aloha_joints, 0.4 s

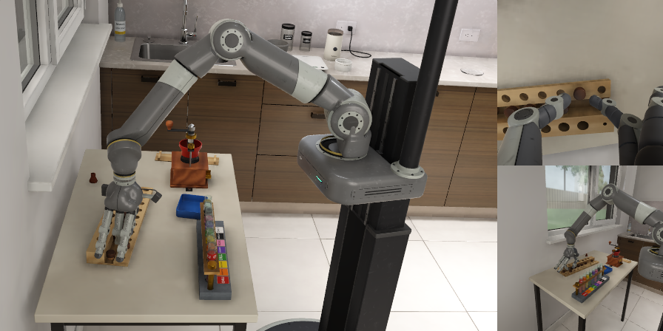R joints 19 56 16 88 -32 45 -67, 659 -86 62, -1 0 -100, 49 87 0, 32, tips 0 -28 175, 30 122 159, 0 26 178, -30 122 159. Torso joints 872. Base. Camera 887 1380 1059, -33 -83 -45, -94 33 9
[0.336, 0.978, 0.272, 1.539, -0.564, 0.792, -1.164, 0.21, 0.000, -0.028, 0.175, 0.030, 0.122, 0.159, 0.000, 0.026, 0.178, -0.030, 0.122, 0.159, 0.872, 0.000, 0.000, 0.000]

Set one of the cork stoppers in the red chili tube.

[0.333, 0.980, 0.266, 1.547, -0.562, 0.771, -1.149, 0.21, 0.000, -0.028, 0.175, 0.030, 0.126, 0.156, 0.000, 0.026, 0.178, -0.030, 0.126, 0.155, 0.872, 0.000, 0.000, 0.000]
